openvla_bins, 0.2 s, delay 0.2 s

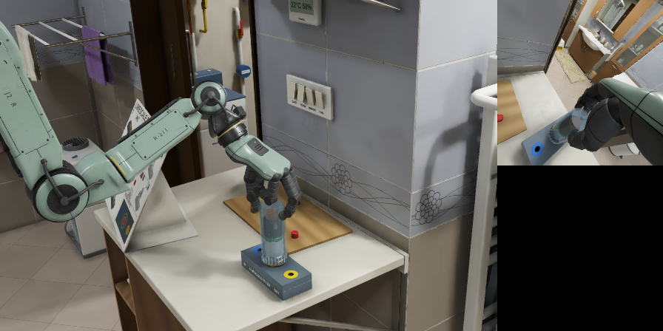R 50 87 1250, 7 91 40, 86 15 -49, 48, tips 18 20 149, 31 87 150, 8 87 150, -13 51 67. Base. Camera 753, -7 -92 -39

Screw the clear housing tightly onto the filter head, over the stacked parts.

128 128 128 130 174 149 73 129 128 128 128 128 128 128 128 128 128 128 128 128 128 128
